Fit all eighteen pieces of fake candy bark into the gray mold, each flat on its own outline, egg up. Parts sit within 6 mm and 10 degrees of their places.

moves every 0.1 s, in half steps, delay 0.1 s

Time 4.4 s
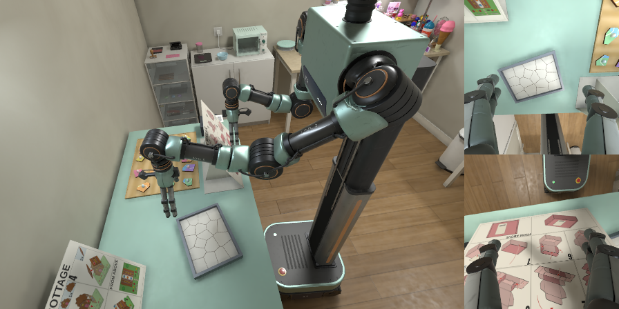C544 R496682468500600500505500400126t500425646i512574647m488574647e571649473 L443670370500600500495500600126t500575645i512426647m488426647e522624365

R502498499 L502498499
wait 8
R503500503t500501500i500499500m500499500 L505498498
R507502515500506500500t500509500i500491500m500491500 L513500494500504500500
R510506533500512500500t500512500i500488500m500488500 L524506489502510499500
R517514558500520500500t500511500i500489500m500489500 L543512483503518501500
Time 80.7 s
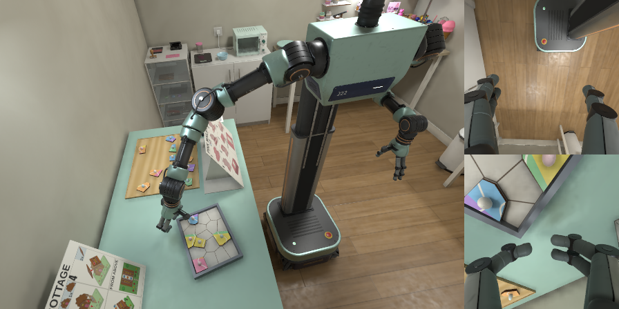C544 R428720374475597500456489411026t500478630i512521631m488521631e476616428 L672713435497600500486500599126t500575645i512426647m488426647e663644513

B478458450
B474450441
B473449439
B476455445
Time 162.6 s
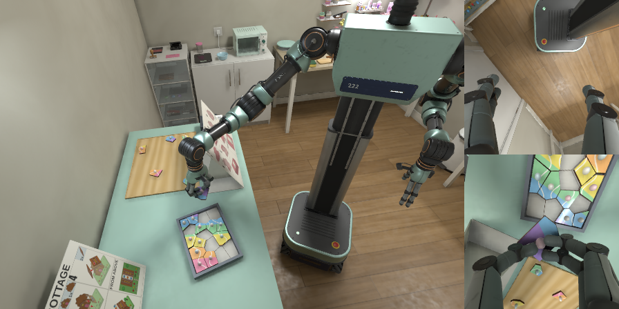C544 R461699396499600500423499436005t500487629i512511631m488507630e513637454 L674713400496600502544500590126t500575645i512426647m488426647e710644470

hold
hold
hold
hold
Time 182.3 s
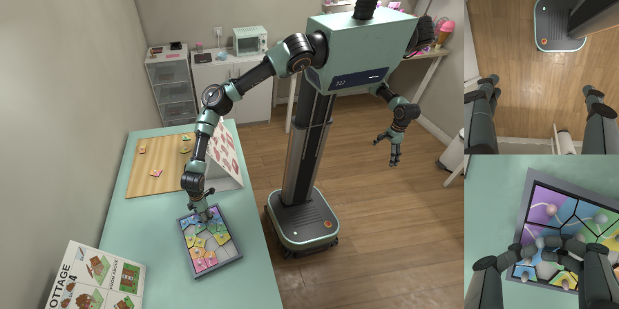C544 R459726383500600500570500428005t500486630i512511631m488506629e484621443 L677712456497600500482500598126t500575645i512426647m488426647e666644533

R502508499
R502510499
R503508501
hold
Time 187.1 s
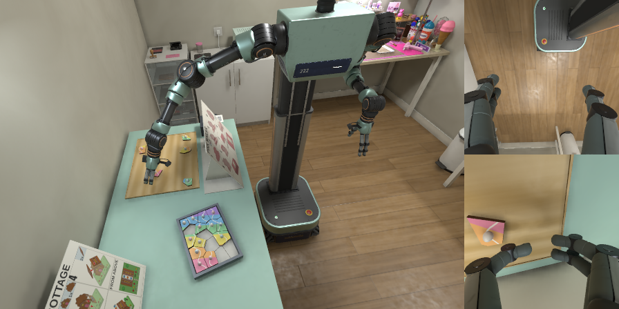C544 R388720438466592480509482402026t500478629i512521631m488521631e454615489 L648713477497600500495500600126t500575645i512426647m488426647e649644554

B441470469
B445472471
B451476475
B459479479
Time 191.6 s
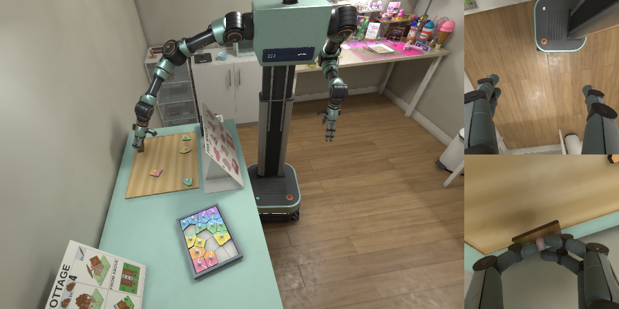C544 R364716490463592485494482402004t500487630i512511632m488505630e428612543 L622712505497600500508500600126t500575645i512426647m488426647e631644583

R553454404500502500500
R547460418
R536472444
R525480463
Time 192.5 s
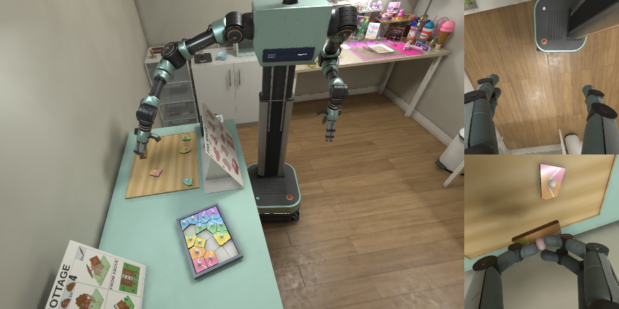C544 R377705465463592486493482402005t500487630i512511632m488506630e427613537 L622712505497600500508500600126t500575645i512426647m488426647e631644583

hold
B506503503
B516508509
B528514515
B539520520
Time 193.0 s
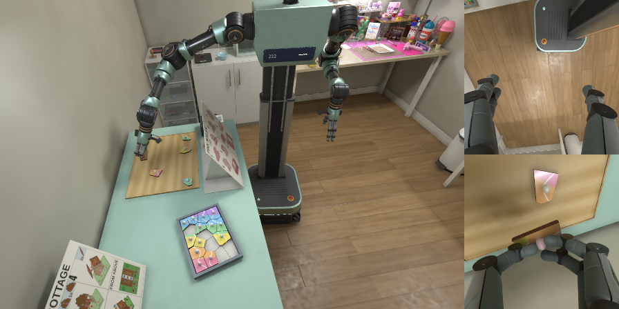C544 R379705460463592485494481402005t500487630i512511632m488506630e429613533 L624712503497600500507500600126t500575645i512426647m488426647e632644581

B549525526
R505498491 B555529530
B558531532
B561533533
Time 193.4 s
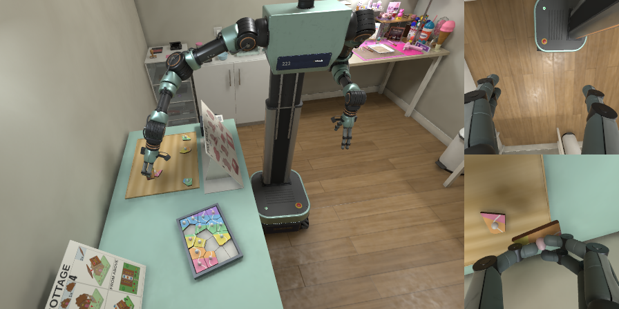C544 R398705425464592483502482402005t500487630i512511632m488506630e439613506 L638713486497600500499500600126t500575645i512426647m488426647e640644567

B559532532
B556530530
B549526527
B542522523
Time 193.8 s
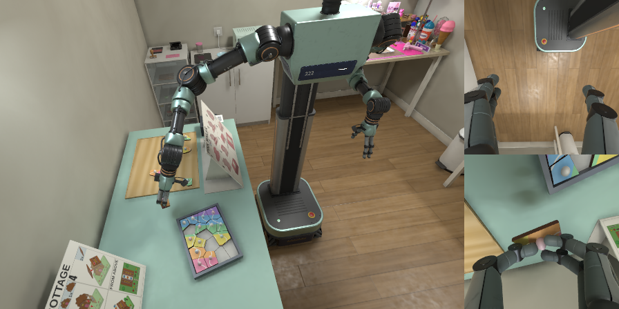C544 R420705391465592480510482402005t500487630i512511632m488506630e457613471 L654713471497600500491500600126t500575645i512426647m488426647e650644550

B533517519
Ri500495497 B521511512
B510505506
hold
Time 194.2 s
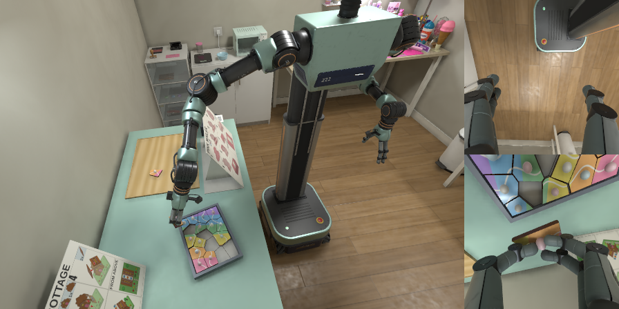C544 R437705368466592478515482403005t500486630i512511632m488506630e469613451 L667713461496600500486499599126t500575645i512426647m488426647e657644541

hold
hold
hold
hold
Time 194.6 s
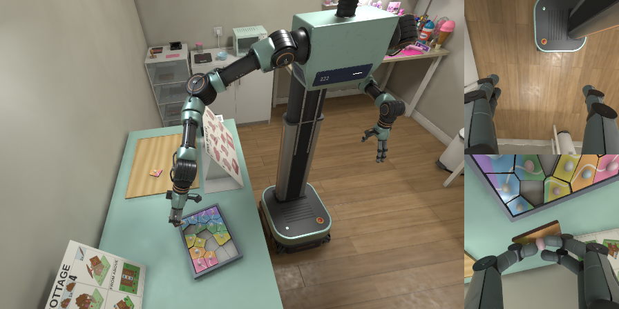C544 R436705369467592478515482403005t500486630i512511631m488506630e469613450 L665712463497600500486500599126t500575645i512426647m488426647e657644540

hold
R503496501
hold
hold
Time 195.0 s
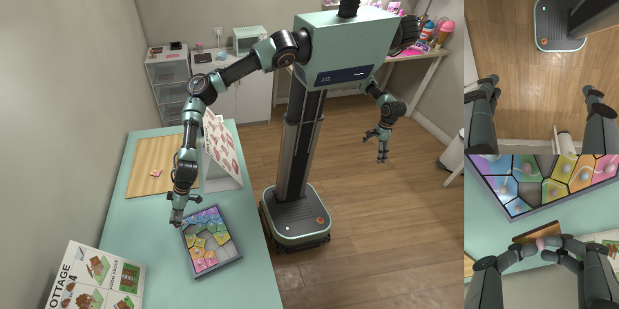C544 R436705368467592478515482403005t500486630i512511631m488506630e469613450 L666713462497600500486500599126t500575645i512426647m488426647e658644540

hold
R517500494
R536504488
R563512479
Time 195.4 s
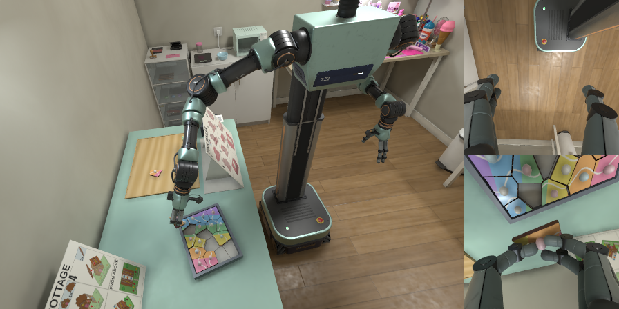C544 R438705368467592478515482403005t500486630i512511631m488506630e469614450 L666712462497600500486500599126t500575645i512426647m488426647e657644540

R584518471500502500500
R606524462
R618528456500502500500
R623530456
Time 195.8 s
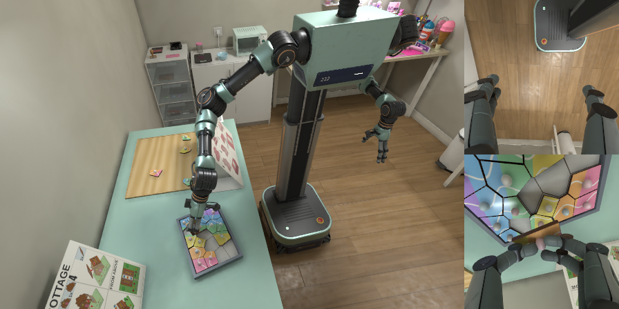C544 R456710361467592478514482403005t500486630i512511631m488506630e477627449 L666712462497600500486500599126t500575645i512426647m488426647e657644540

R621532457498502501500
R611530459498502501500
R593526467500502500500
R568520476
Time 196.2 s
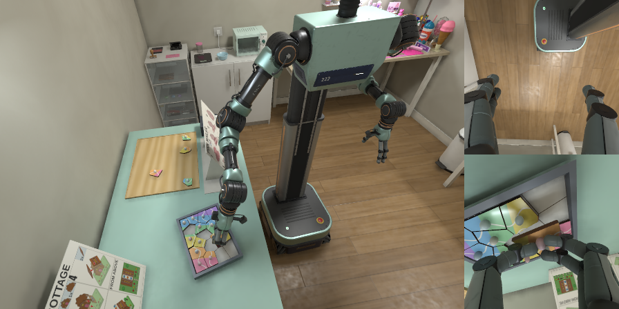C544 R479717352466592478513482403005t500486630i512511631m488506630e494645443 L666712462497600500486500599126t500575645i512426647m488426647e657644540

R544514487
R522506495
hold
hold
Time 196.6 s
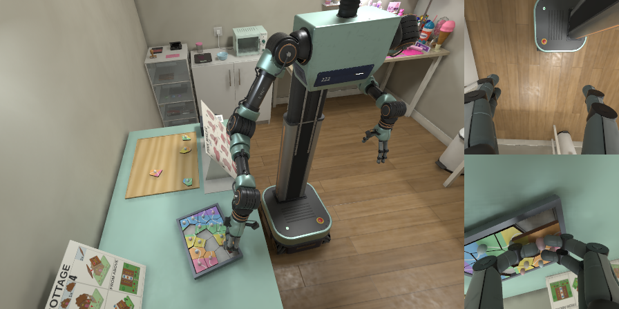C544 R487719349466592479513482402005t500486630i512511631m488506630e504651439 L666713462497600500486500599126t500575645i512426647m488426647e657644540

hold
hold
R503506501500502500500
R507514501
R507520501
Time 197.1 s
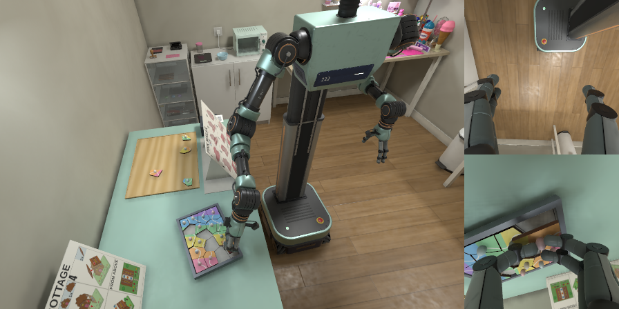C544 R487721349466592479512482402005t500486630i512511631m488506630e505651439 L666713462497600500486500599126t500575645i512426647m488426647e657644540

R504518500
R503514501
R503508501
hold
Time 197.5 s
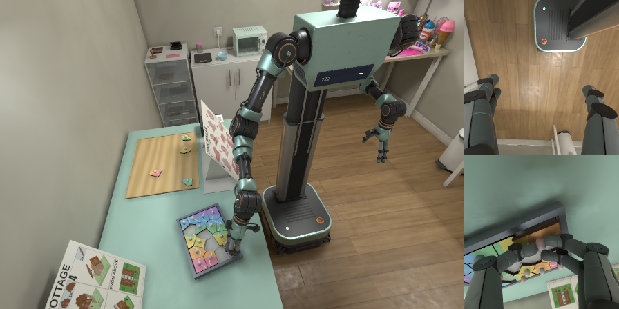C544 R488724349466592479512482402005t500486630i512511631m488506630e507652438 L666713462497600500486500599126t500575645i512426647m488426647e657644540

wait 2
R499500503
R499504503i500494497
R501508502m500499500
R502508499t500503499
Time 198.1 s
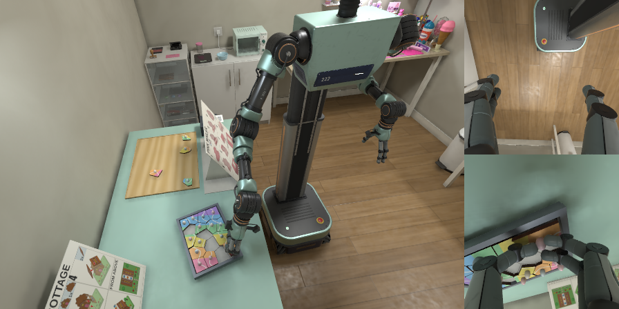C544 R488725349466592479512482402005t500486630i512511631m488506630e508652438 L666713462497600500486500599126t500575645i512426647m488426647e657644540

R501508502
R501506502
hold
R501500502
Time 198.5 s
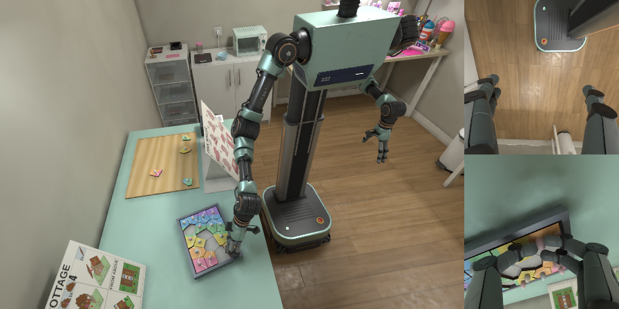C544 R488727348466592479512482402004t500486630i512511631m488505630e509653438 L666713462497600500486500599126t500575645i512426647m488426647e657644540

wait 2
Rt500502499i500497498
Rt500499500i500499500
Rt500498500i500502500m500502500
R501500502t500497500i500503500m500503500
Rt500496500i500505500m500505500
Rt500492501i500509500m500512500
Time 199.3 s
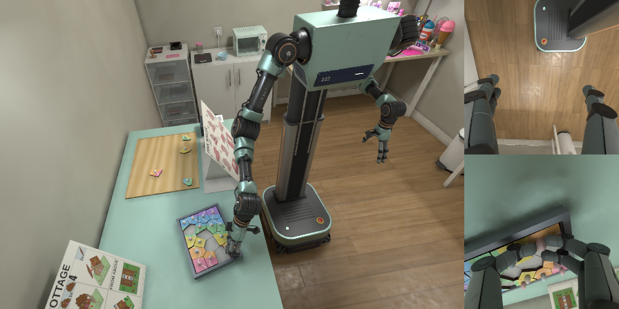C544 R488728349466592479512482402008t500484630i512512631m488507630e509653437 L666713462497600500486500599126t500575645i512426647m488426647e657644540

Rt500489500i500509499m500513500
Rt500489500i500506499
Rm500506501
Rt500494500
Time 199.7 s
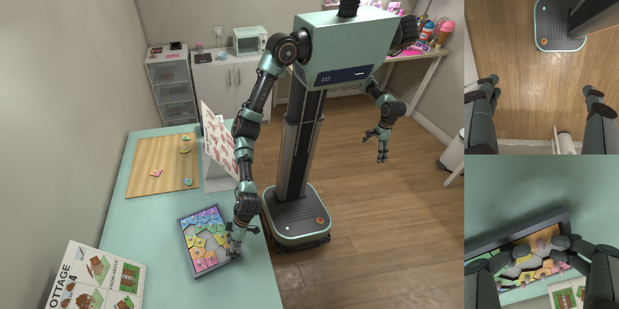C544 R488727348466592479512482402026t500476629i512521631m488518630e509653437 L666713462497600500486500599126t500575645i512426647m488426647e657644540

Rt500497501
hold
R501488502t500499502
R501472502t500500502
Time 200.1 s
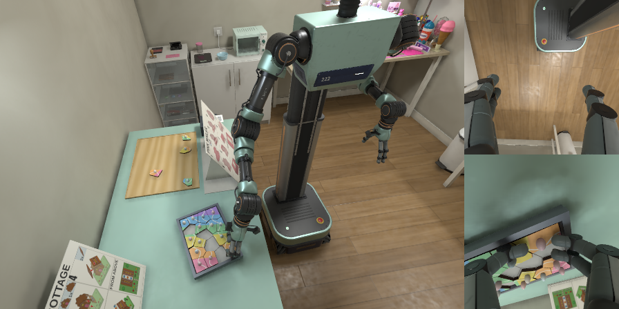C544 R488727349466592479512482402031t500472629i512521630m488521631e509653437 L666713462497600500486500599126t500575645i512426647m488426647e657644540

R492458506500498500500t500503501
R482452514501494497500t500506500
R468458532504486494500t500505499
R450466549505478491500
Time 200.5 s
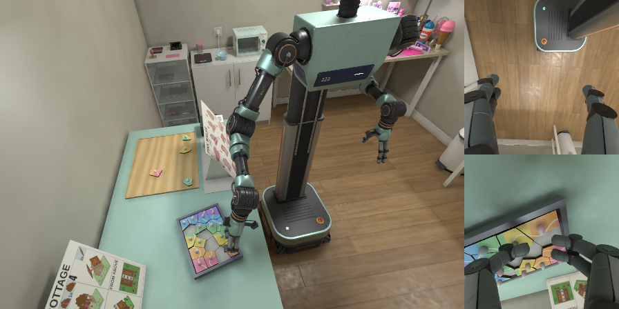C544 R486720350468592479514482403028t500476630i512521630m488521631e504651440 L666713462497600500486500599126t500575645i512426647m488426647e657644540

R430476564509472490500
R413482576512466488500
R408488578513462485500
R404494580516462486500
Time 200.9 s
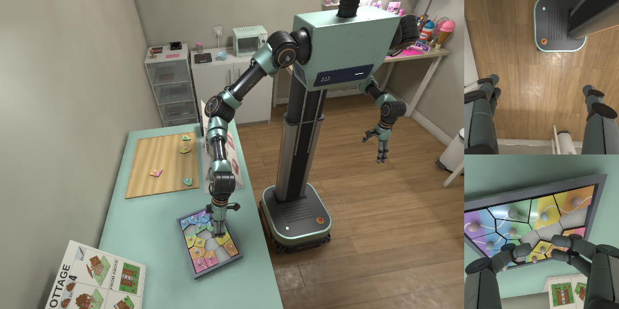C544 R472716364479596480533487407026t500477629i512521630m488521631e484637450 L666712462497600500486500599126t500575645i512426647m488426647e657644540

R406498579516462486500
R410502577515462489500
R411506579514464492500
R411510586515464493500
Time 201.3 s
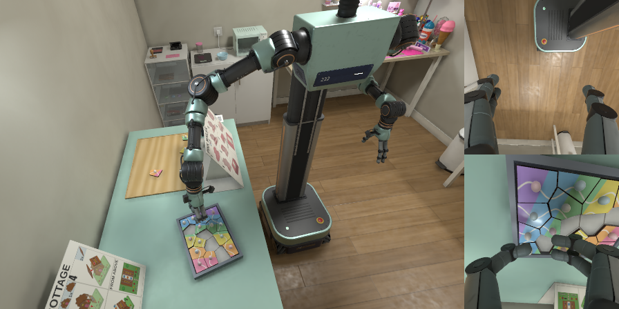C544 R452716380492599486557493418026t500477629i512521630m488521631e470616453 L666712462497600500486500599126t500575645i512426647m488426647e657644540

R416510588515464493500
R418510591515462495500
R426512590514464496500
R440512582510468498500
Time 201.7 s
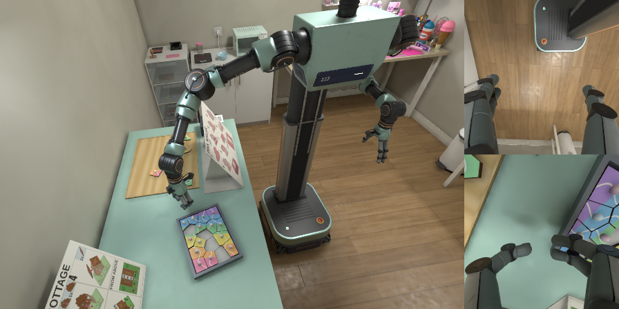C544 R435719398499600495576498435026t500477629i512521630m488521631e468610454 L666712462497600500486500599126t500575645i512426647m488426647e657644540

R455508566508476499500
R470504546504484500500
R485500526503490501500
hold
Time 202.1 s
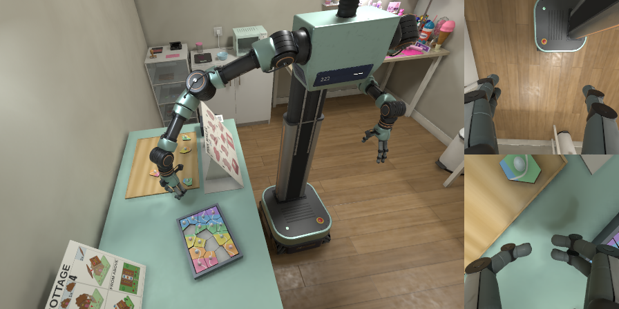C544 R426721410500600499584499446026t500477629i512521630m488521631e468612456 L666712462497600500486500599126t500575645i512426647m488426647e658644540

R501498502
hold
hold
B502498496
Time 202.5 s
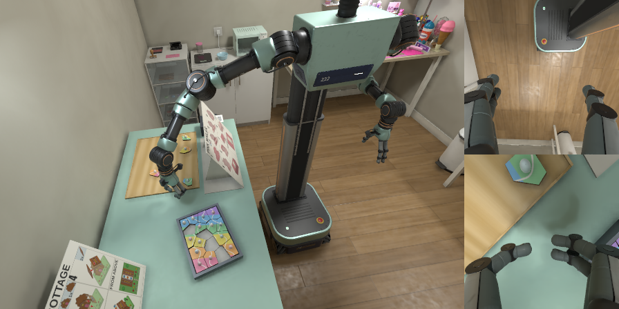C544 R425721411500600500585500448026t500477629i512521630m488521631e468612457 L666712462497600500486500599126t500575645i512426647m488426647e658644540

B507493483
B514486466
B520478449
R496504495 B524473438
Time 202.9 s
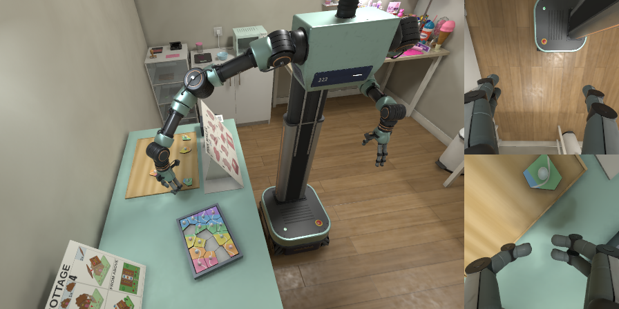C544 R419720419499600499582500443026t500477629i512521630m488521631e465612460 L662713454496600499492500600126t500575645i512426647m488426647e658644534

B526470431
B526471432
B523473438
B518479452
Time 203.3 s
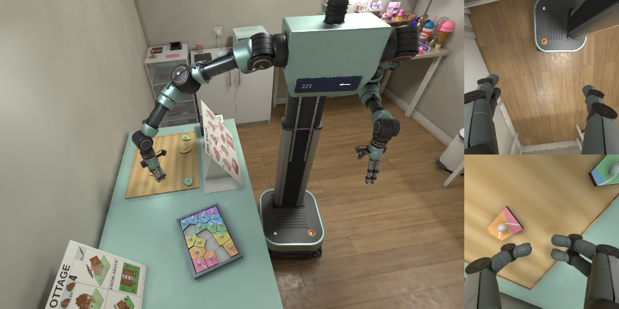C544 R397721441500600500569500428026t500477629i512521630m488521631e452612472 L643712429497600501511500599126t500575645i512426647m488426647e655644510

B511487470
B504496487
hold
hold
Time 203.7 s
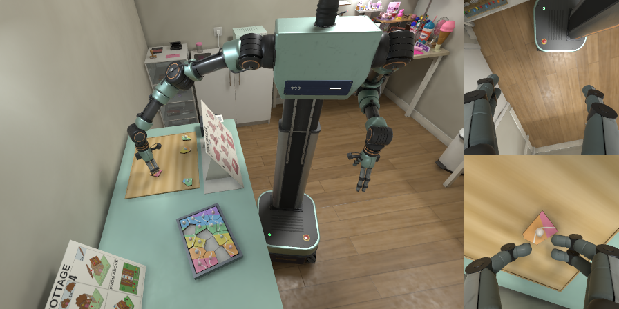C544 R390721452500600500564500423026t500477629i512521630m488521631e445612481 L634712421497600501519499598126t500575645i512426647m488426647e652644498

hold
hold
hold
hold
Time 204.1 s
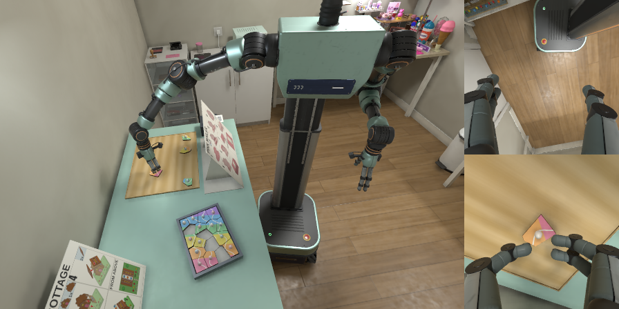C544 R391721452500600500564500423026t500477629i512521630m488521631e446612481 L635713422497600501518500598126t500575645i512426647m488426647e652644498

hold
hold
hold
R503500501i500499500m500499500
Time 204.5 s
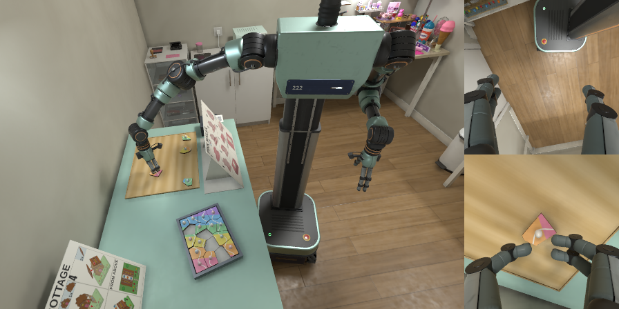C544 R391721452500600500564500423026t500477629i512521630m488521631e446612481 L635712422497600501518500598126t500575645i512426647m488426647e652644498

R497514503t500504500i500495500m500495500
R495528504
R497534503t500504500i500495500m500495500
R501532502t500504500i500495500m500495500
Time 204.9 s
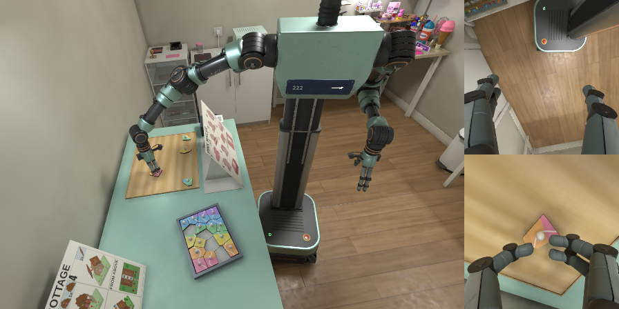C544 R390725452500600500564500423019t500481630i512517630m488517631e448617480 L635712422497600501518500598126t500575645i512426647m488426647e652644498

R503524501i500495500m500495500
R504514498t500503500i500495500m500495500
R502504499t500504500i500495500m500495500
Rt500504500i500495500m500495500
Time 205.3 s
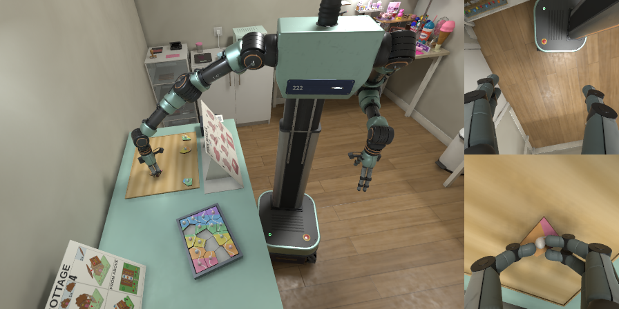C544 R390729452500600500564500423010t500484630i512512630m488511631e450624476 L635712422497600501518500598126t500575645i512426647m488426647e652644498

Rt500504500i500495500m500495500
Rt500499500i500500499m500495500
Rt500501498i500498498m500500499
Rt500503497i500497497m500500498
